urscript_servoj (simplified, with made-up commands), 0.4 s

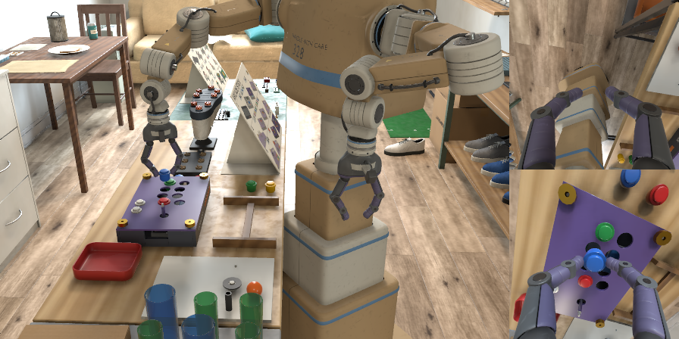R joints 87 4 -112 49 -71 11 -28, 482 -168 113, 0 0 -100, -97 23 0, 29, tips 0 -22 146, 0 23 146. L joints 101 68 -114 137 -77 -8 -45, 246 369 162, 0 0 -100, 93 -37 0, 32, tips 0 24 146, 0 -24 147. Torso joints 590. Base. Camera 949 1130 749, -46 -78 -43, -86 51 -2
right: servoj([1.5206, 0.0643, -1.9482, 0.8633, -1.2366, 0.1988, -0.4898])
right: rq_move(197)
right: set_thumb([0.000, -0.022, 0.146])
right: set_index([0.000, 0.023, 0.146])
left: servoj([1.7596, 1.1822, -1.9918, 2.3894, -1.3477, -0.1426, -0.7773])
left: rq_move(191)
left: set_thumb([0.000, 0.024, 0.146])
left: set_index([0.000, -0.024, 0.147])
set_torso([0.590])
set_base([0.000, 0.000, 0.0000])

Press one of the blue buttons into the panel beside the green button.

right: servoj([1.5022, 0.0640, -1.9553, 0.8448, -1.2143, 0.1982, -0.5021])
right: rq_move(226)
right: set_thumb([0.000, -0.014, 0.143])
right: set_index([0.000, 0.011, 0.143])
left: rq_move(190)
left: set_index([0.000, -0.025, 0.146])
set_base([0.000, 0.000, 0.0001])
